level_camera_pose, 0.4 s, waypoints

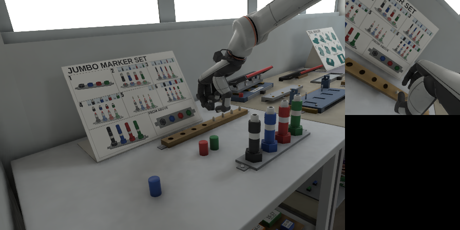R 122 266 785, 1 100 0, -57 0 82, 10, tips 24 44 154, 25 90 156, 9 61 106, -14 57 94, -30 55 85. Base. Camera 1167, -3 32 95, 100 10 0
R531566446501600500443500582010t500500500i500500500m500500500r500500500l500500500 B500500500

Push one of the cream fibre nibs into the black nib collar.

R531568446501600500443500582010m500501500l501500500
